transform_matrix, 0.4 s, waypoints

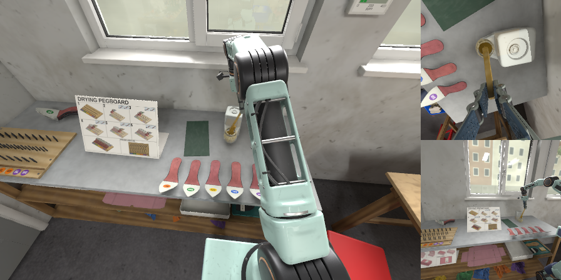R 665 55 241, -1 -25 -97, 100 -8 1, 13. Base. Head 6 49. Camera -2 143 758, 66 7 -75, 10 -99 0
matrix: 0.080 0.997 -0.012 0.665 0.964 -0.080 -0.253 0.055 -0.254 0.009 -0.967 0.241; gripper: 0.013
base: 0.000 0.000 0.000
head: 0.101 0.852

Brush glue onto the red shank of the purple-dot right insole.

matrix: 0.080 0.997 -0.011 0.664 0.961 -0.080 -0.265 0.057 -0.265 0.011 -0.964 0.246; gripper: 0.009
head: 0.098 0.850
